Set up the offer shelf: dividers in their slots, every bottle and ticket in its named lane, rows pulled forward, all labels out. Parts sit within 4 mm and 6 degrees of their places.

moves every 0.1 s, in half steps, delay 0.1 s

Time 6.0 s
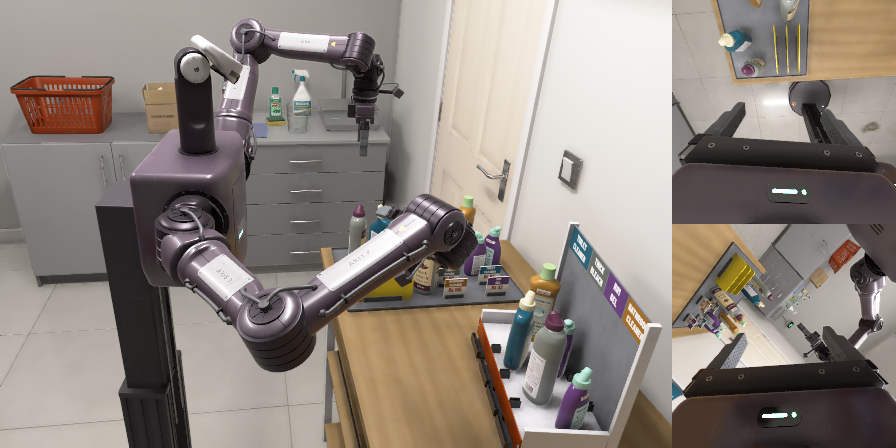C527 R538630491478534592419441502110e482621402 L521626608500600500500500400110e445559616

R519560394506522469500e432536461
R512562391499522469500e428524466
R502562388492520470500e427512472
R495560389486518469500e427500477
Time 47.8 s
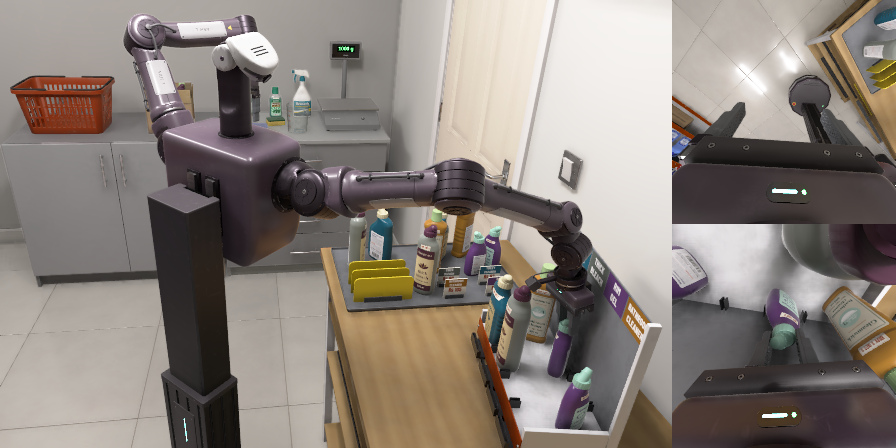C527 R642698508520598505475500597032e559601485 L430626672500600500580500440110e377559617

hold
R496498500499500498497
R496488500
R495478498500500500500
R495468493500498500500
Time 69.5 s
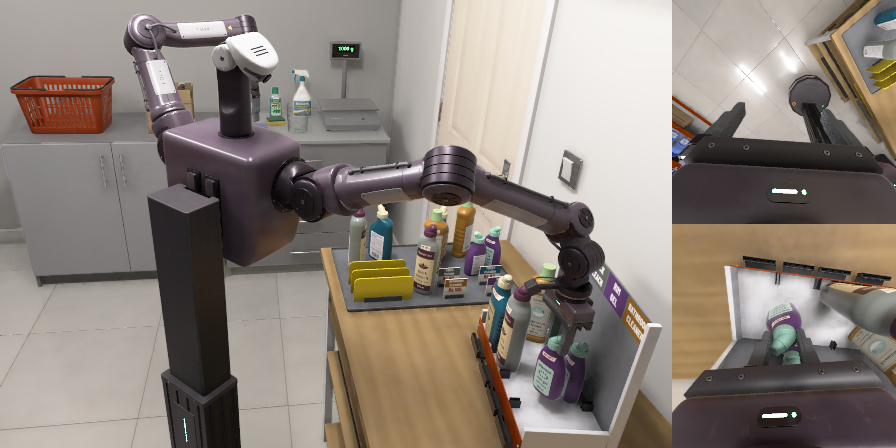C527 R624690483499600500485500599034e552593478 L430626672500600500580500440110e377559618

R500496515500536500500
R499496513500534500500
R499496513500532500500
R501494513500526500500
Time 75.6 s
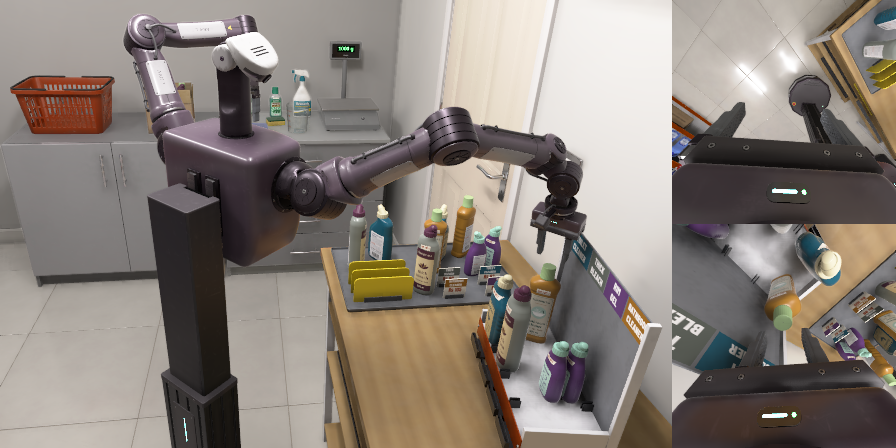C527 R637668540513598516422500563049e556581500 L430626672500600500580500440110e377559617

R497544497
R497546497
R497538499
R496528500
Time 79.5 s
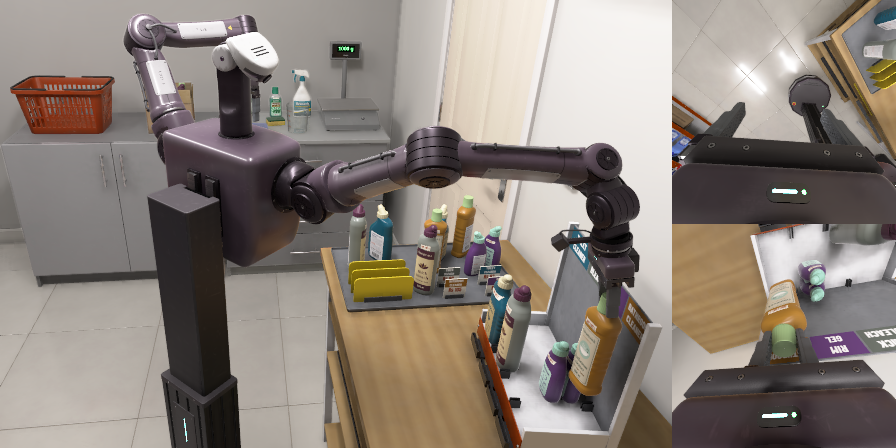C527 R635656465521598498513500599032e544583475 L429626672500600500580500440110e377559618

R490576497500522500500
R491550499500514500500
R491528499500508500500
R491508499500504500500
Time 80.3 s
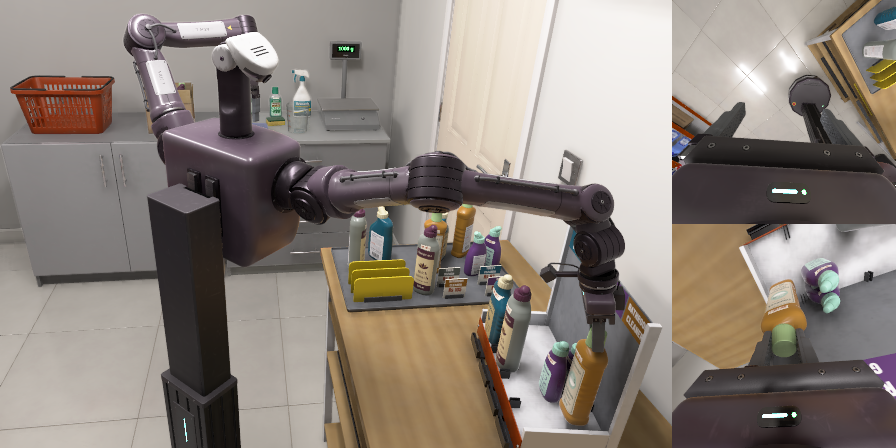C527 R634673464520598494528500596032e545592469 L429626672500600500580500440110e377559618

R506510500500502500500
R506520500
R506522500
R502520499
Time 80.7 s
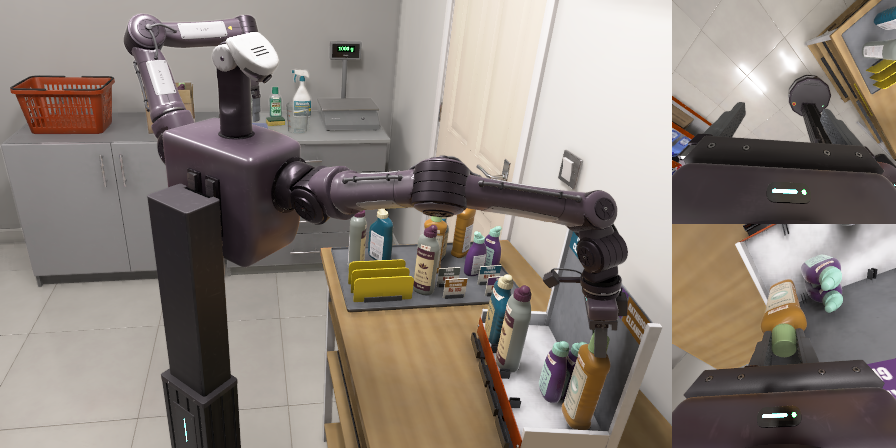C527 R636677464520598494529500596032e547595470 L430626672500600500580500440110e377559618

R497516499
R494512500
R494508500
hold
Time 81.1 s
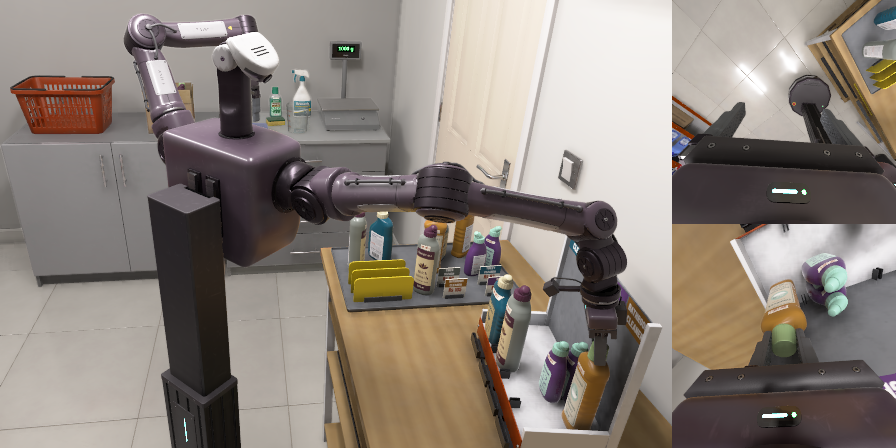C527 R637681464520598494529500596032e549597470 L430626672500600500580500440110e377559618

hold
R496500500
hold
R496496500
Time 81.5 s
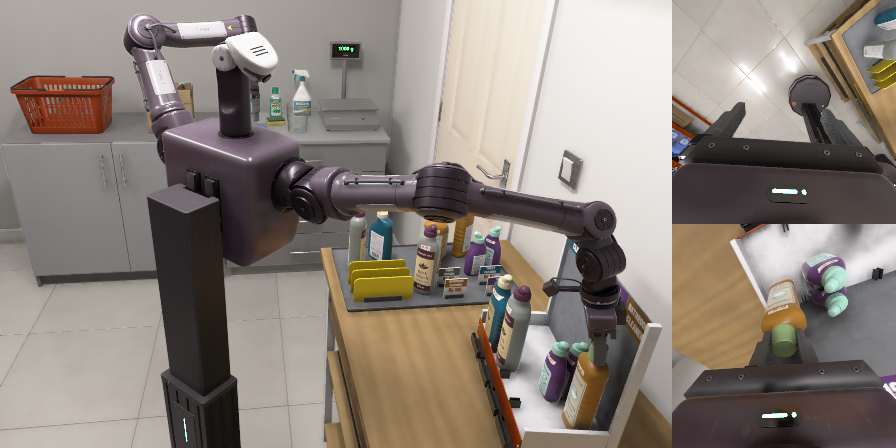C527 R637681464520598494529500596032e549598470 L430626672500600500580500440110e377559618

hold
hold
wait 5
R496494500500500500523
R496498500
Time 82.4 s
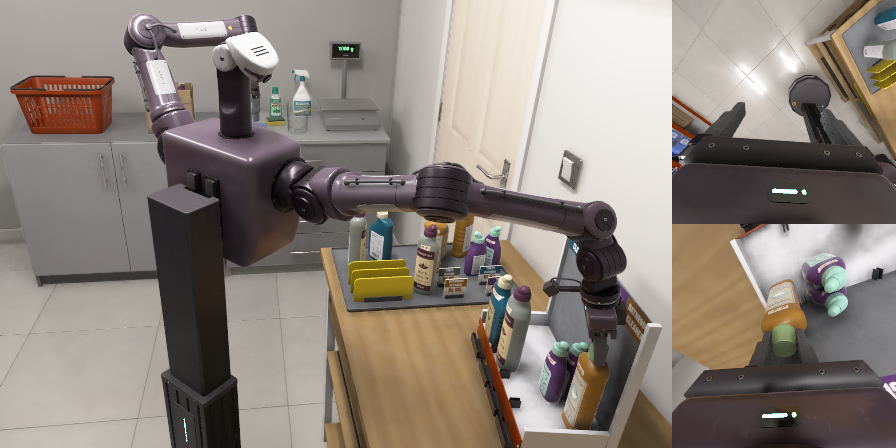C527 R637681464520598494529500596032e549598470 L430626672500600500580500440110e377559618

hold
hold
hold
R496492500
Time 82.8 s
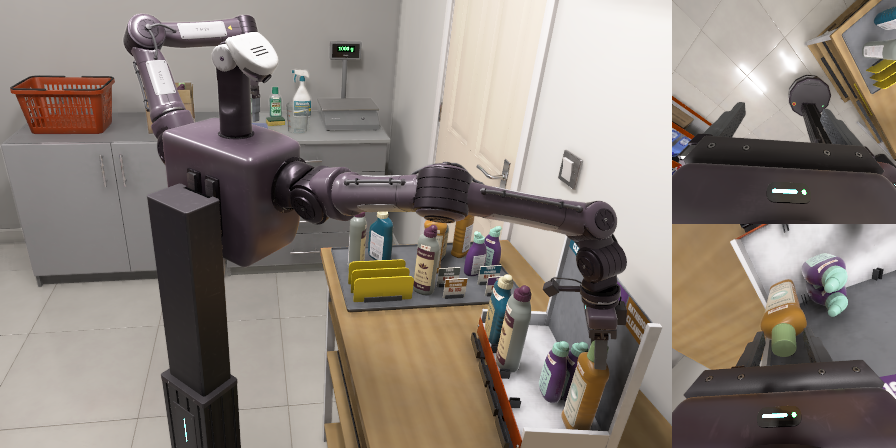C527 R637681464520598494529500596055e549598470 L429626672500600500580500440110e377559618

R496482500
R496466500
R496452500
R493448503
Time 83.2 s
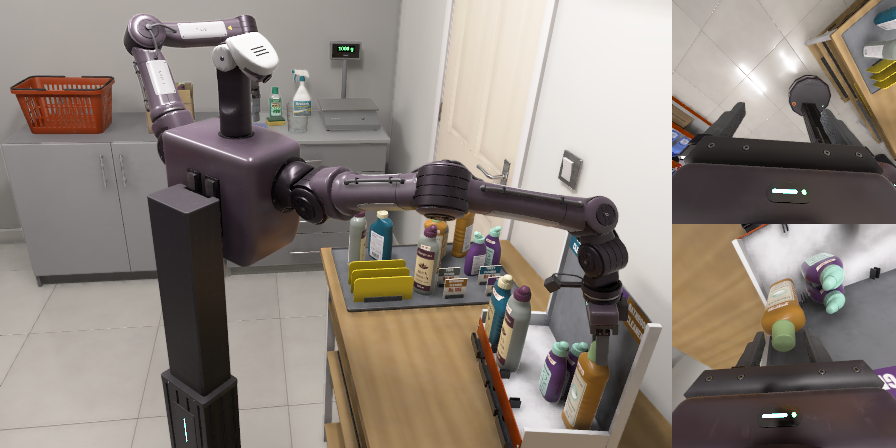C527 R637678464520598494529500596055e549596471 L430626672500600500580500440110e377559618

R488452509500498500500
R482466524500490500500
R474480543500484500500
R465486563502478499500
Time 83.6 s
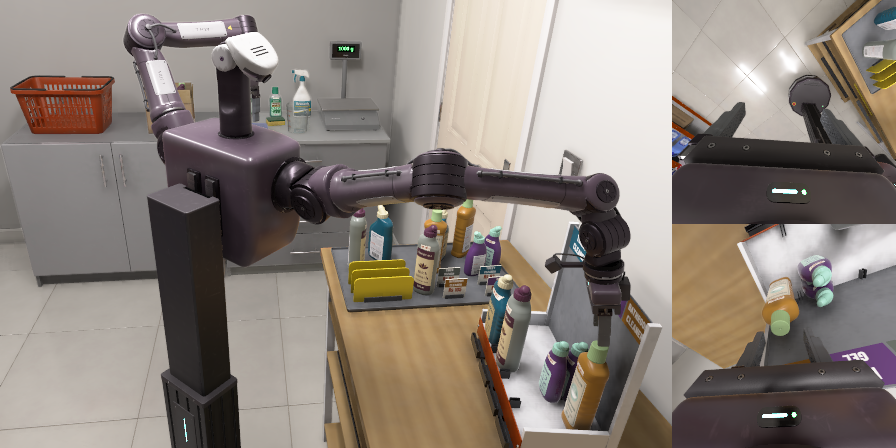C527 R635668467520598494526500597055e546591471 L430626672500600500580500440110e377559618

R456486580502474499500
R451486588500470500500e474478489
R448486592500468500500e479478496
R449486594500468500500
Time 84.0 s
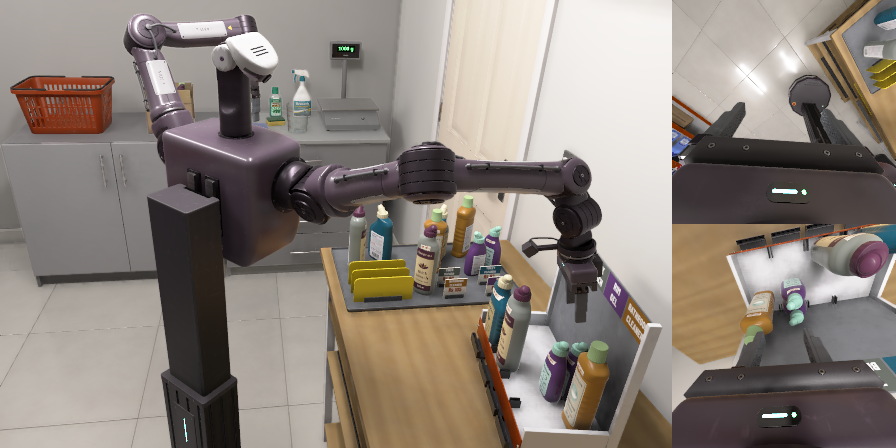C527 R627666483521598499507500600055e540587467 L430625672500600500580500440110e377559618

R450488591500470500500
R453490581501472502500
R461492569503476501500
R469494551502482499500
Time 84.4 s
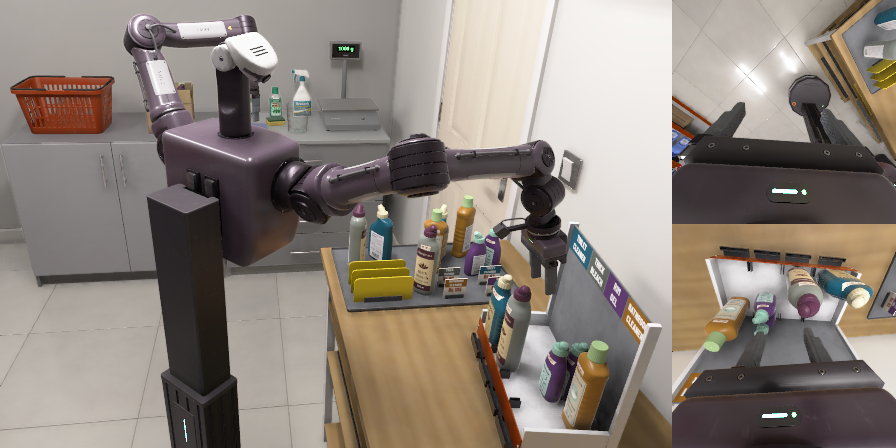C527 R617663503521598503484500599055e537584466 L429626672500600500580500440110e377559618

R478496532500488500500
R487496516
hold
hold
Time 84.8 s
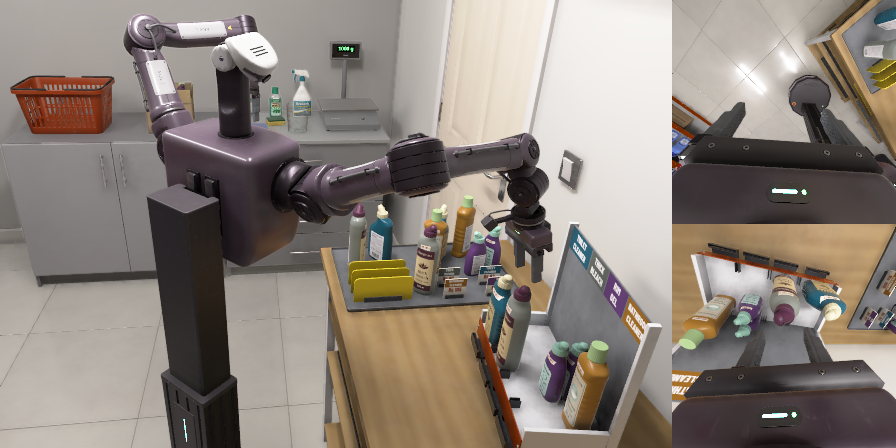C527 R612663511520598505474500597055e537584466 L429626672500600500580500440110e377559617

hold
hold
R497508499
R497520499500498500500
R496536500
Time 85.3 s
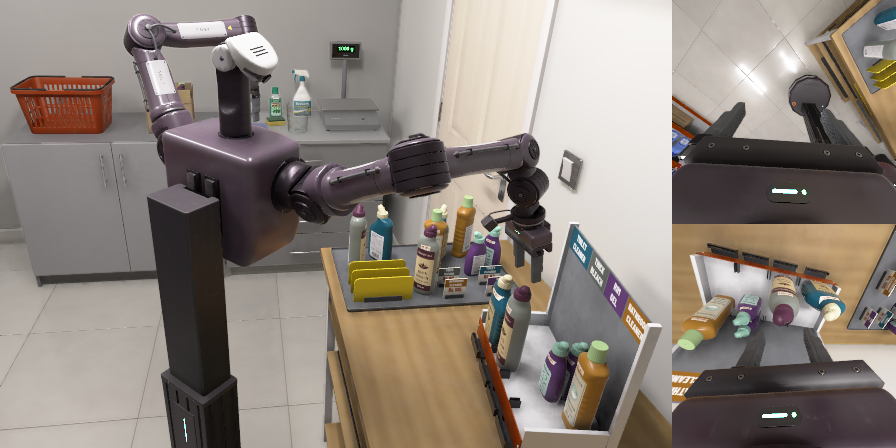C527 R613663511520598505474500597055e537585466 L430626672500600500580500440110e377559617

R497548499
R497546499
R497540499
R496530500
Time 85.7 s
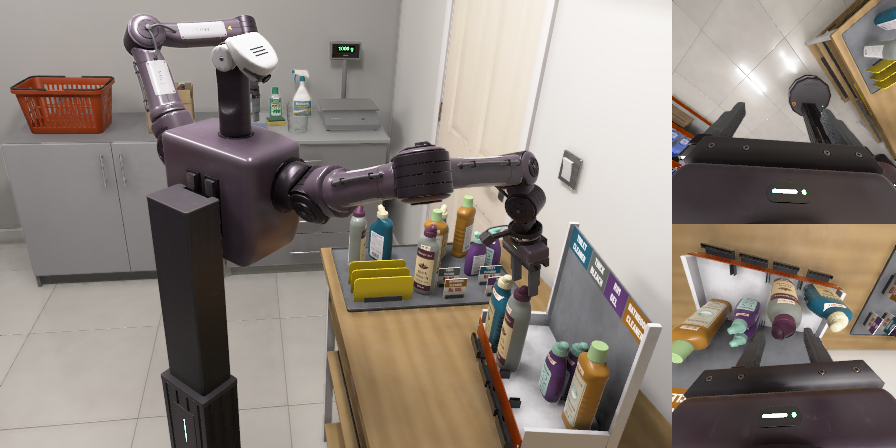C527 R613673511520598506473500596055e539588465 L430626672500600500580500440110e377559617

R496520500
R496510500
hold
hold
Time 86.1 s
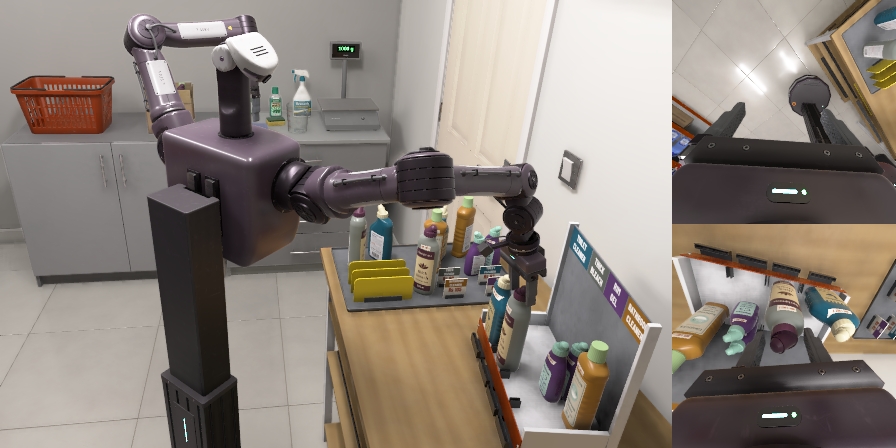C527 R613678511520598506473500596055e540590465 L430626672500600500580500440110e377559617

R496498500500500500478
hold
hold
hold
hold
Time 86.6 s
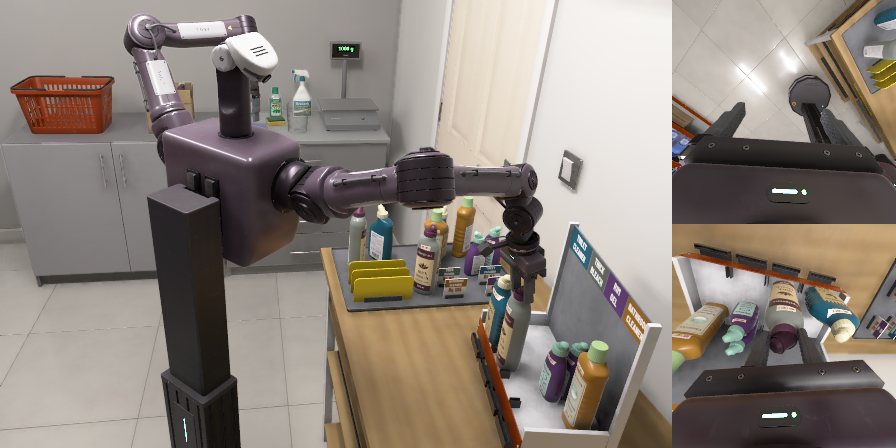C527 R613678511520598506473500596037e540590465 L430626672500600500580500440110e377559617

hold
R497496499
R497486499
R496474500
R494460500
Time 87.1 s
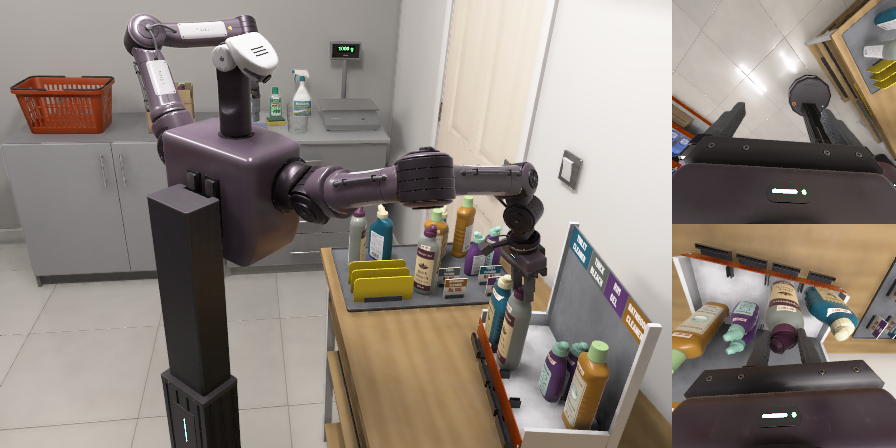C527 R613677511520598505473500596037e540590465 L430626672500600500580500440110e377559617

R491450499
R491450499e488480503
R493458499e491480506
R510474498
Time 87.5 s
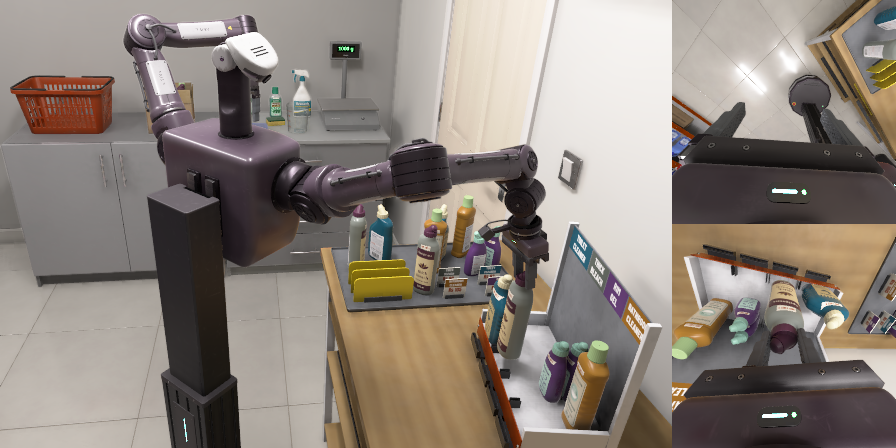C527 R612668511520598506473500596037e538586465 L429626672500600500580500440110e377559617

R532490498500502500500
R556504499
R575512498501504497500
R578516497
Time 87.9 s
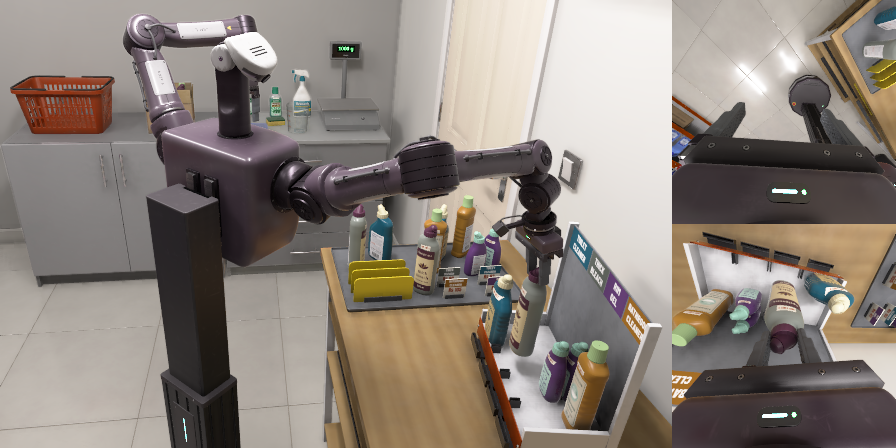C527 R619666511519598505474500597037e542587469 L429626672500600500580500440110e377559618

R572514497499502498500
R551508497
R527502498499502498500
R508494499
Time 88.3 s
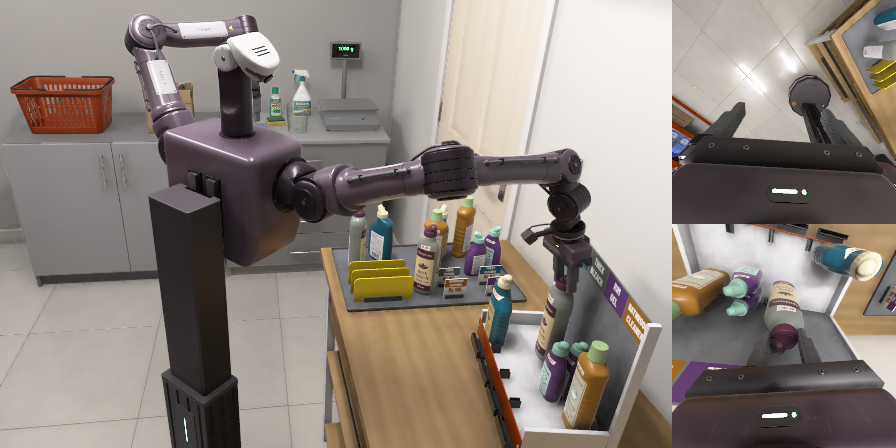C527 R636670511520598505476500597037e552591479 L430626672500600500580500440110e377559617

R497494499
hold
hold
R502504499
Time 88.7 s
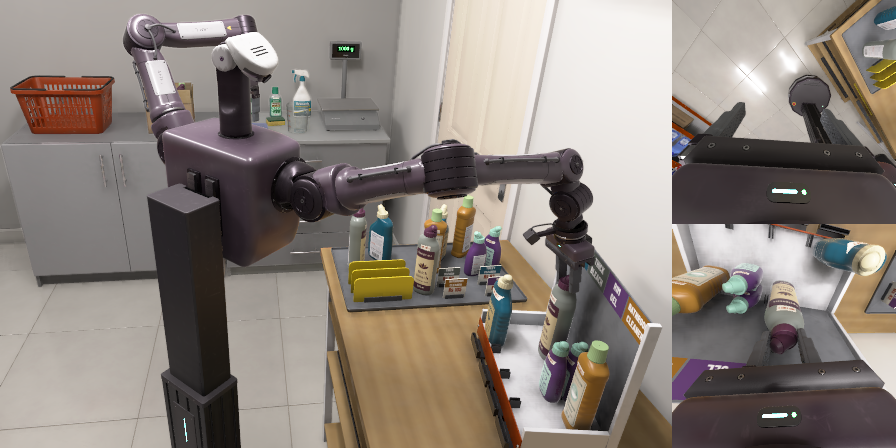C527 R637670511521598505477500597037e553591480 L429626672500600500580500440110e377559617

R506512500
R506520500501498502500
R506524498
R501522497
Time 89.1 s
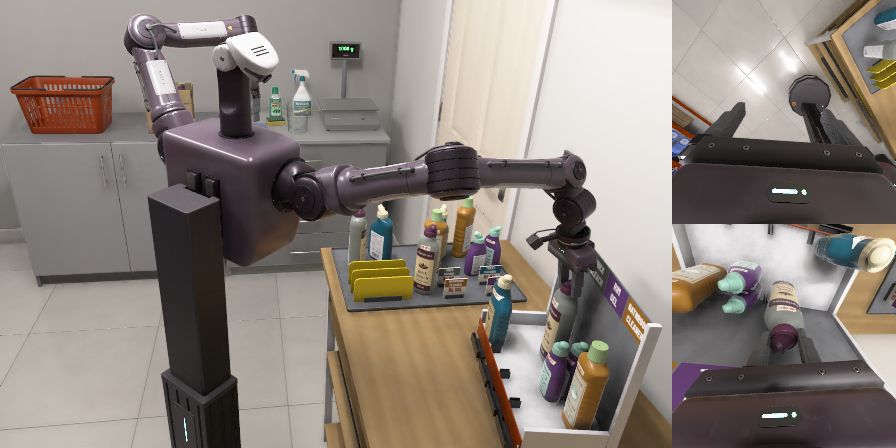C527 R639674511519598505476500597037e554592482 L430626672500600500580500440110e377559617

R497518499
R496514500
R495510498
hold
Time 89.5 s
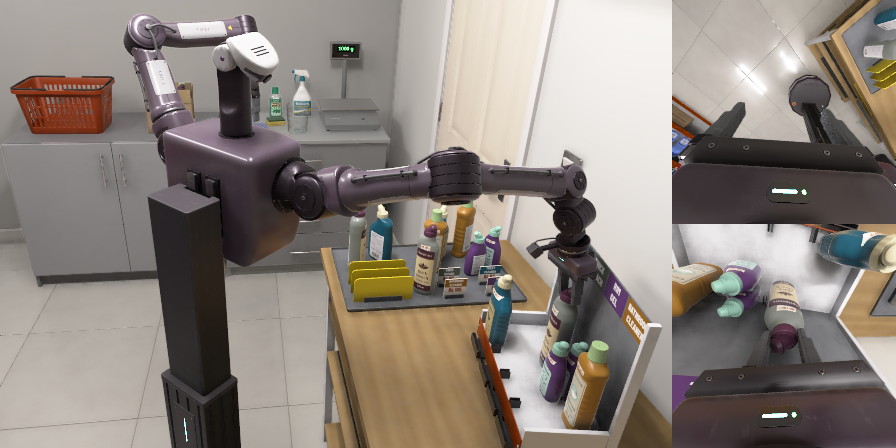C527 R639678511520598505476500597037e556595482 L430626672500600500580500440110e377559617

hold
hold
hold
R497498499
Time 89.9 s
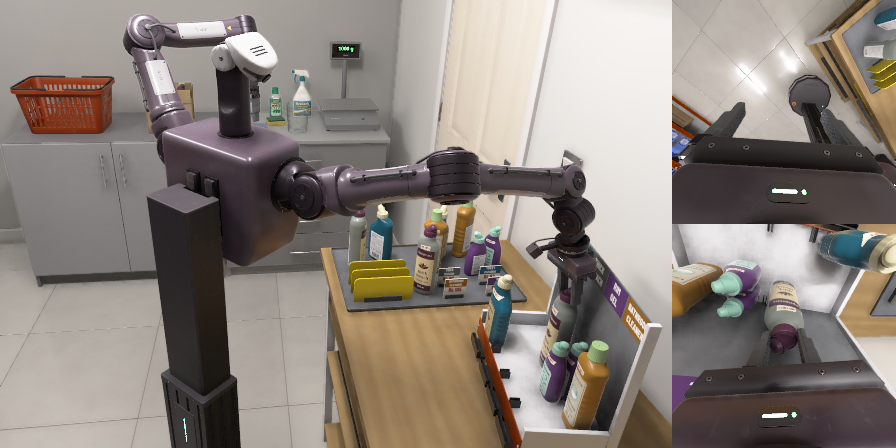C527 R639678511520598505476500597037e556595482 L429626672500600500580500440110e377559617

hold
hold
hold
R495500498499500498524
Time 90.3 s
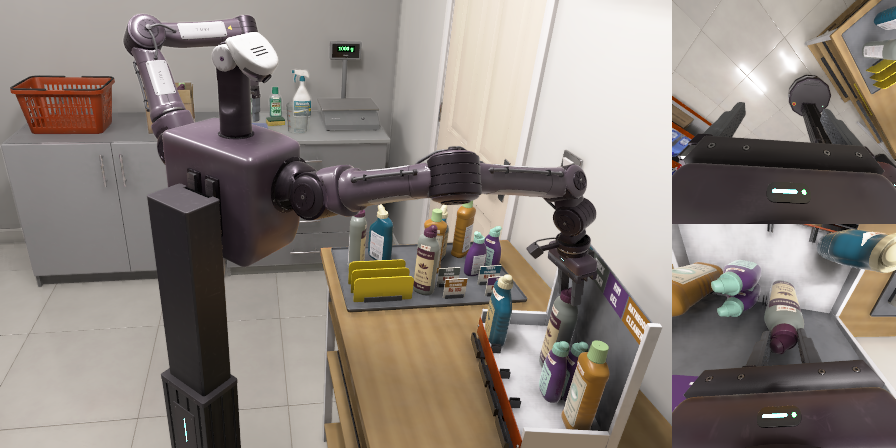C527 R640678511519598505476500597037e556595483 L430626672500600500580500440110e377559617

hold
hold
R497498499500500500500
hold
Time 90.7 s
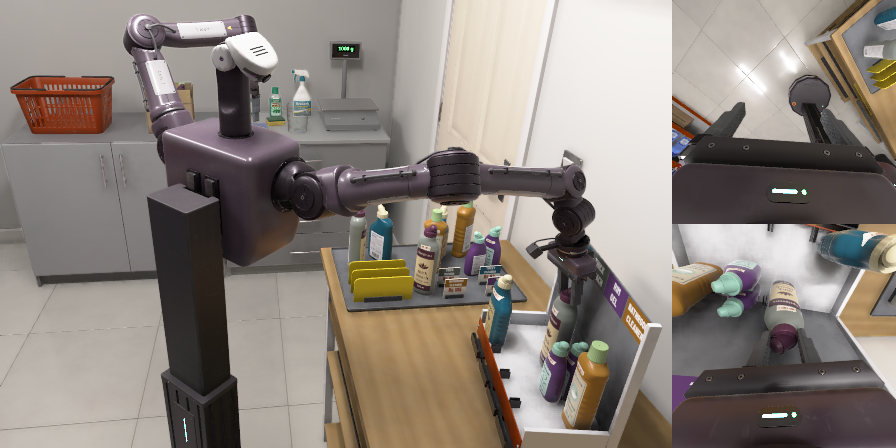C527 R639678511520598505476500597041e556595482 L429626672500600500580500440110e377559617

hold
hold
hold
R493492499
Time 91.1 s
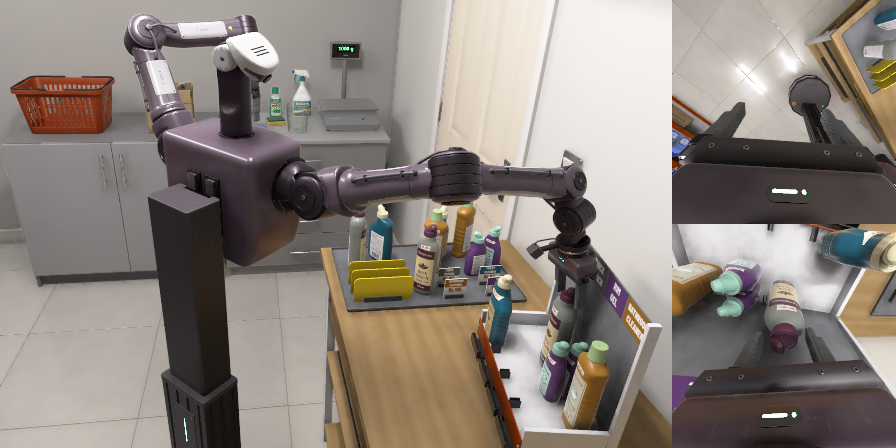C527 R640679511520598505476500597061e556595482 L430626672500600500580500440110e377559617

R495484498
R495470498
R496454500
R494446502
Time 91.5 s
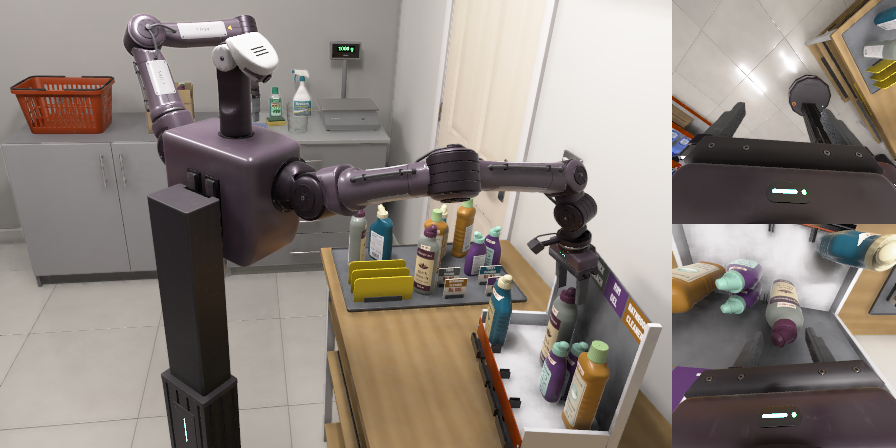C527 R639674511520598505476500597061e555594482 L430626672500600500580500440110e377559617

R487450505500498500500
R478460515500492500500
R464478529500484500500
R452494541500476500500
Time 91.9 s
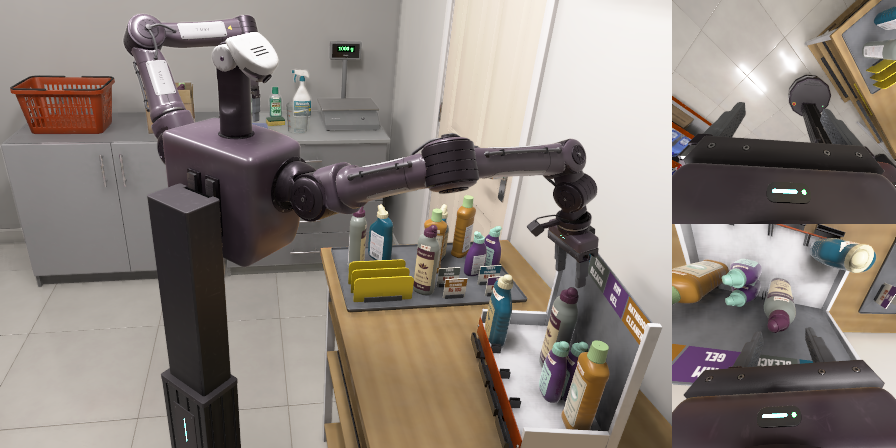C527 R637665513520598506472500596061e553589483 L430626672500600500580500440110e377559617

R439506552500468500500
R430512562500464500500
R429516565500464500500e490500487
R435518563500466500500e495500493
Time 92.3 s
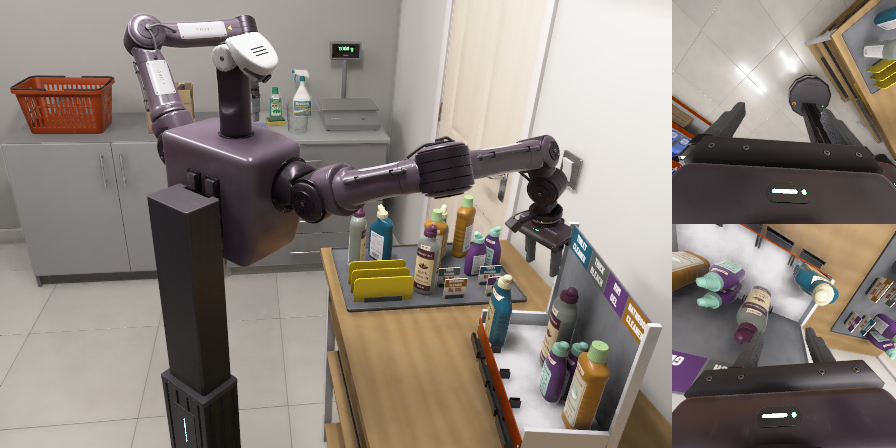C527 R624667526518598510449500586061e550589477 L430626672500600500580500440110e377559617

R443518553500470500500e499502496
R454514542503476501500
R467510526501484502500
R480504514500492500500
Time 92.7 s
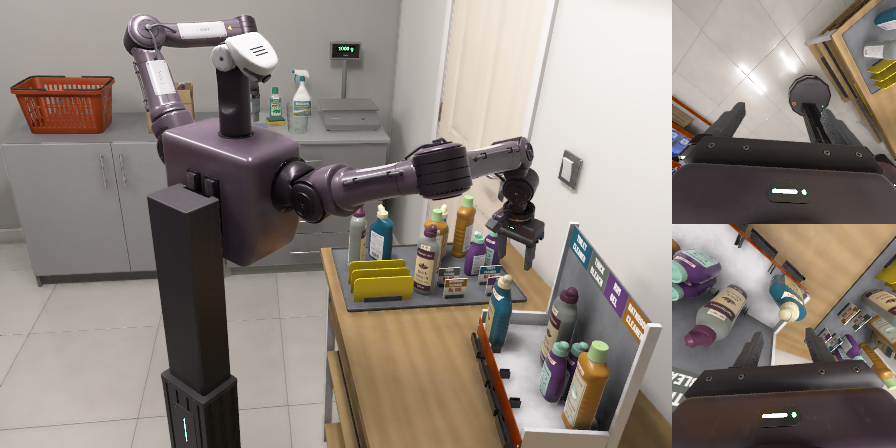C527 R613671537515598514433500574061e549590475 L429626672500600500580500440110e377559617

hold
hold
R497498499
hold
R496502500
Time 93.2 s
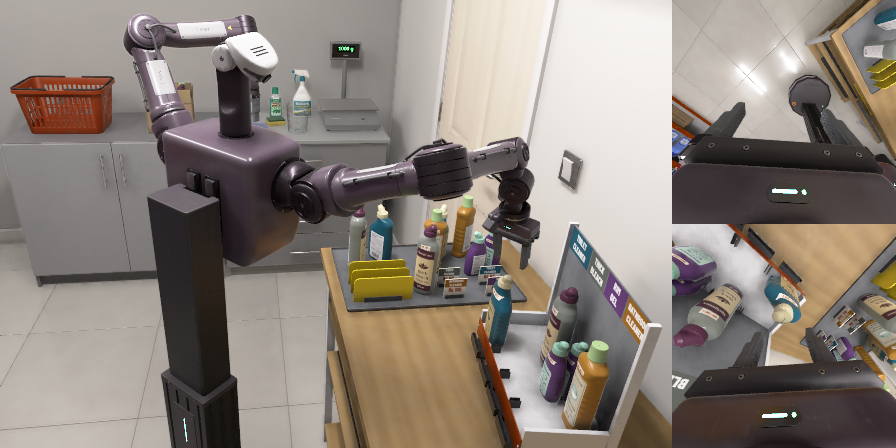C527 R612671538515598514431500572061e549590476 L430626672500600500580500440110e377559617

R496514500502498499500
R496528500
R497542497500500500500
R497550497
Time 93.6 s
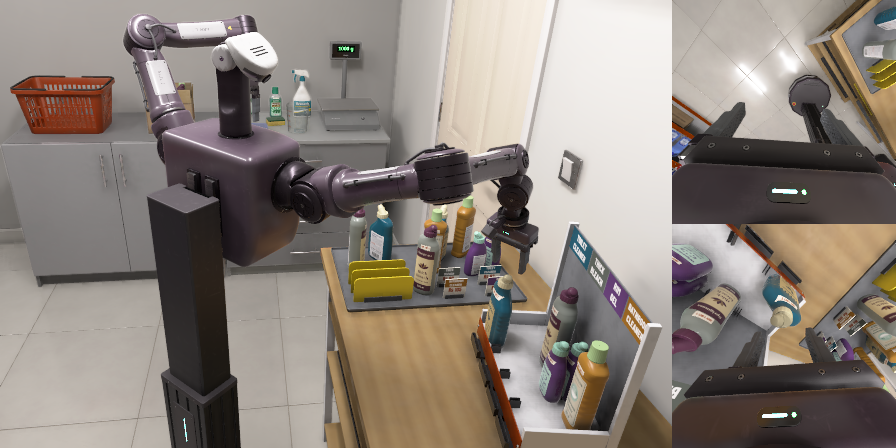C527 R612676538515598515430499572061e550592475 L429626672500600500580500440110e377559617

R497548499
R497540499
R497528497
R495518498
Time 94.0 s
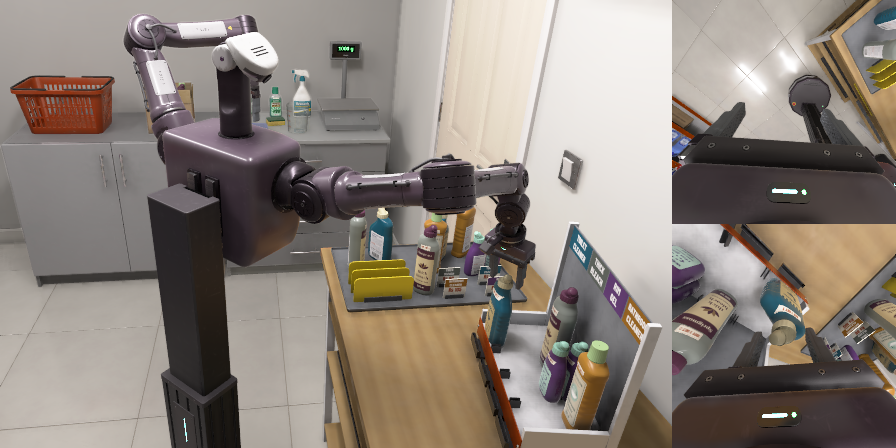C527 R612686538515598515431499572061e552597475 L430626672500600500580500440110e377559617

hold
hold
hold
hold
R497498499500500500471
